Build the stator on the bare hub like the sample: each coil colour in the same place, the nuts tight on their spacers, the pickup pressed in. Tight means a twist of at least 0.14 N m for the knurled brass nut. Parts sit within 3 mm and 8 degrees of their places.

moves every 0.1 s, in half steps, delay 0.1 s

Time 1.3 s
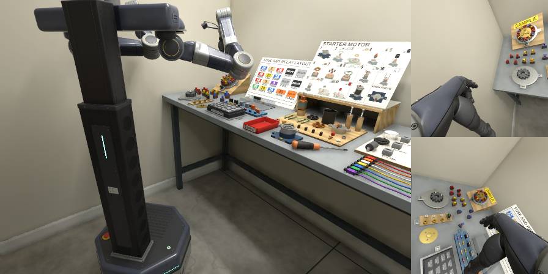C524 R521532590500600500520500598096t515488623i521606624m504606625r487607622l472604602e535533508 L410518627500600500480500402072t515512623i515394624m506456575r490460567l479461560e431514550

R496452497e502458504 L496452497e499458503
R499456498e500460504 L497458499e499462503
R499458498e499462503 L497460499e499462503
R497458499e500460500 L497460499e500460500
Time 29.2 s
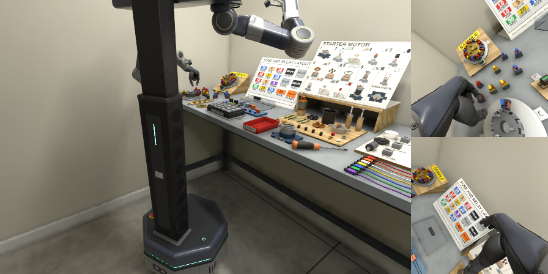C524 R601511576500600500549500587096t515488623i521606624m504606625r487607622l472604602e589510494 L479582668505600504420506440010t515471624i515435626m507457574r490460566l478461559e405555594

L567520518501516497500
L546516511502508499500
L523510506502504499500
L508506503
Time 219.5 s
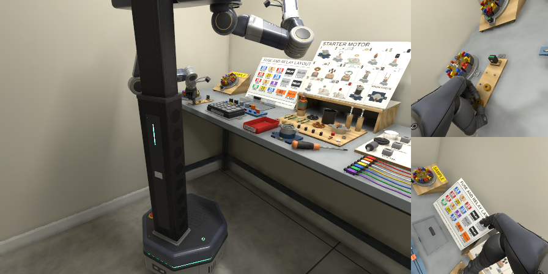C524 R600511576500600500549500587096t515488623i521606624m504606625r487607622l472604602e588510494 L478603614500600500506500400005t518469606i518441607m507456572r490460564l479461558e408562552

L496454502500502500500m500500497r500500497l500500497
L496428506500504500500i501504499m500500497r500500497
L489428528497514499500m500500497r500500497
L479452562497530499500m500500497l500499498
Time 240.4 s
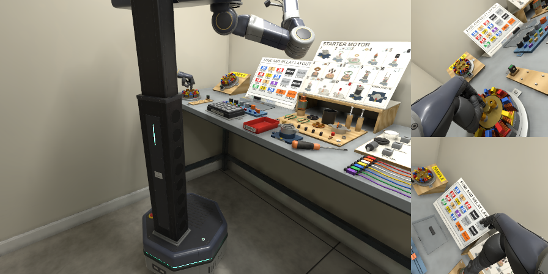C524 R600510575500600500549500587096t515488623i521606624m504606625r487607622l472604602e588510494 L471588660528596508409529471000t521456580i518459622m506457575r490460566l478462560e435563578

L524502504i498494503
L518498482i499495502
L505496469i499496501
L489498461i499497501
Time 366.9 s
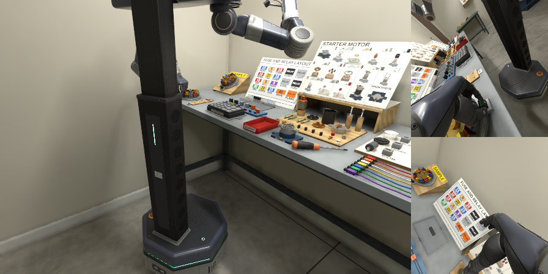C524 R600511576500600500549500587096t515488623i521606624m504606625r487607622l472604602e588510494 L453596644504600495441507580006t516468624i517440625m507455563r490457556l478458551e400546606

L497516499t505462481
Lr500499499
L500516500t504463481i508538478
hold
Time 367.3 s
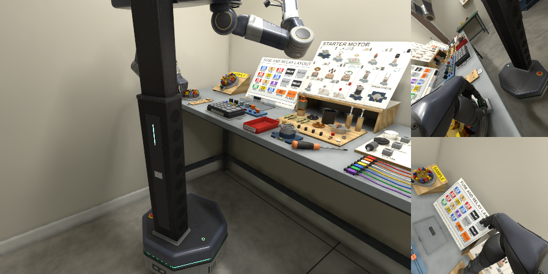C524 R600511576500600500549500587096t515488623i521606624m504606625r487607622l472604602e588510494 L453596644505600495441507580005t516467623i516439625m507455563r490457556l478458551e400546606

hold
L499514498
hold
hold
L499506498
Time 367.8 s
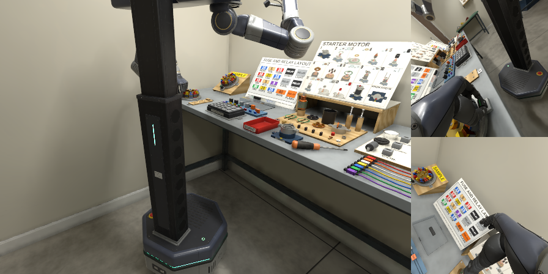C524 R600511576500600500549500587096t515488623i521606624m504606625r487607622l472604602e588510494 L453597644505600495441507580005t516467623i516439625m507455563r490457556l478458551e400546606

L499500498
L500496500
L500494500
L499494498
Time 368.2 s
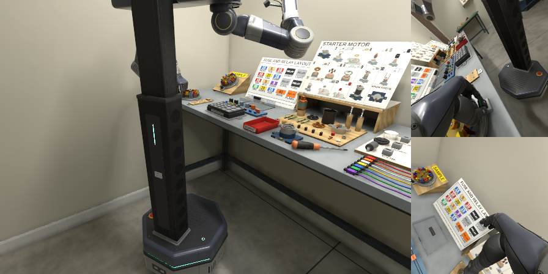C524 R600511576500600500549500587096t515488623i521606624m504606625r487607622l472604602e588510494 L453596644504600495441507580005t516467623i516439625m507455563r490457556l478458551e400547606

hold
hold
L499498498
hold
hold
L499498498
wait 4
Lt503472488i505528487
Lt500492498i501509498
Lt500501500i500499500
Lt500502500i500498500
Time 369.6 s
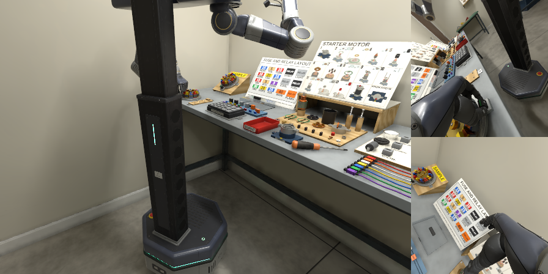C524 R600510576500600500549500587096t515488623i521606624m504606625r487607622l472604602e588510494 L453596644504600495441507580006t516468624i516439625m507455563r490457556l478458551e400547606

L499500498t500503499i500497499
Lt500504500i500496500r500500501
Lt500504500i500496500m500500502r500500503l500501504
Lt500502501m500502507r500502506l500501503
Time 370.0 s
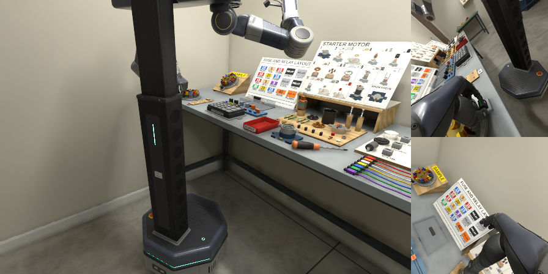C524 R600511576500600500549500587096t515488623i521606624m504606625r487607622l472604602e588510494 L453596644504600495441507580012t515472623i516435625m507455563r490457556l478458551e400547606

L497496499t500503501i500497500m499502508r500501503l501502506
L497480499m499501507r500502505
L498460501500496500500t500501500m500500504r500501504l500500503
L497442504500480500500i499500500r500502503l500500502e475484504
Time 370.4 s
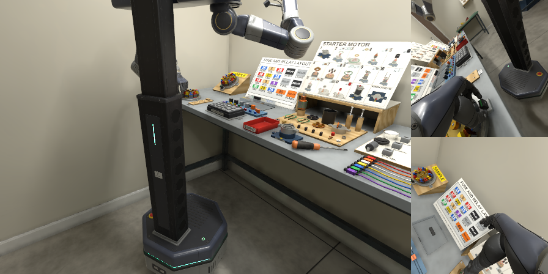C524 R600511576500600500549500587096t515488623i521606624m504606625r487607622l472604602e588510494 L453594644504600495441507580017t515475625i516431625m506457571r490459561l479461557e400546606

L496434509500464500500m500500502r500500502e457478499
L493452513500450500500r500500502e461490484
L492474515499442498500e476510465
L493482517499438498500l500500501e488522454
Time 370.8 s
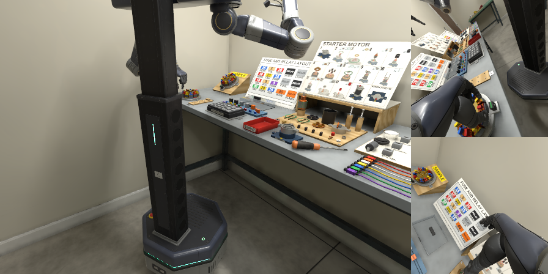C524 R600511576500600500549500587096t515488623i521606624m504606625r487607622l472604602e588510494 L452582647505600496422506563017t515475624i515431625m506457574r490460565l479461559e392544604

L493482517500436500500e494526452
L493482517500436500500e500526451
L493482517499436498500e509530451
L490482516500436500500e521532452
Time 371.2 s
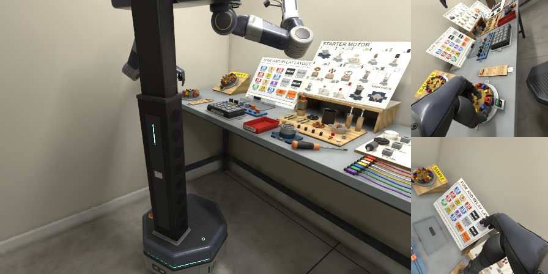C524 R600511576500600500549500587096t515488623i521606624m504606625r487607622l472604602e588510494 L451579650507600499403507525017t515475624i515431625m506457574r490460566l478461560e391549594

L490482516500436500500
L493482517500436500500
L493482517500438500500
L493482517500438500500
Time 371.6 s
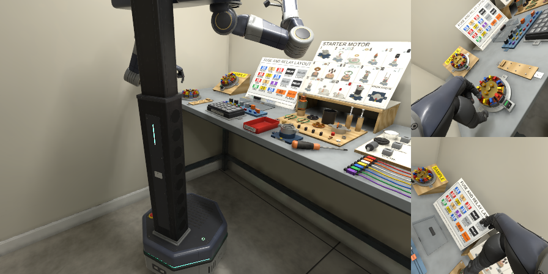C524 R600510576500600500549500587096t515488623i521606624m504606625r487607622l472604602e588510494 L449574655507600502405507470017t515475624i515431625m506457574r490460566l478461560e396556583

L493482517500436500500
L495482516500438500500
L494484514500444500500
L496488509500458500500e512504496
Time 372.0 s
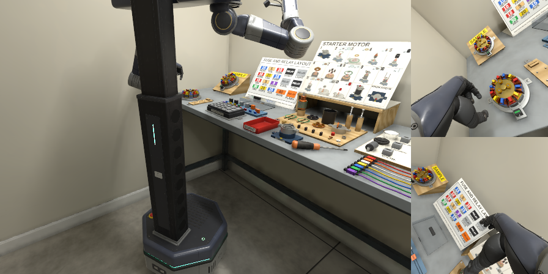C524 R600511576500600500549500587096t515488623i521606624m504606625r487607622l472604602e588510494 L448571659505600505430507429017t515475624i515431625m506457574r490460566l478461560e403560577

L496492506500474500500
L496496502500488500500
L497500499
hold
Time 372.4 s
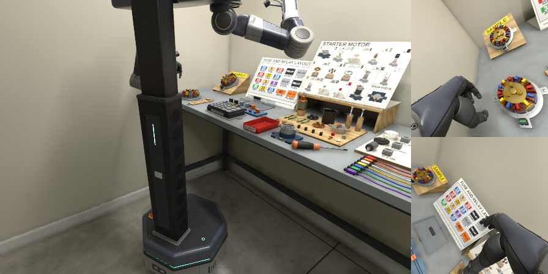C524 R600511576500600500549500587096t515488623i521606624m504606625r487607622l472604602e588510494 L447569661504600506448507415017t515475624i515431625m506457574r490460566l478461560e405560577

hold
hold
hold
hold
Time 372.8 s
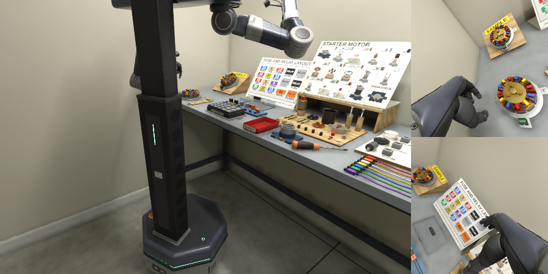C524 R600511576500600500549500587096t515488623i521606624m504606625r487607622l472604602e588510494 L447569661504600506448507415017t515475624i515431625m506457574r490460566l478461560e405560577

hold
hold
hold
hold
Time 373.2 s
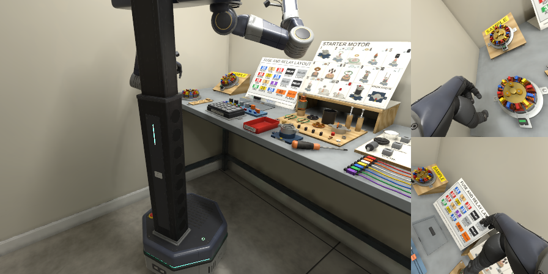C524 R600511576500600500549500587096t515488623i521606624m504606625r487607622l472604602e588510494 L447569661504600506448507415017t515475624i515431625m506457574r490460566l478461560e405560577

done
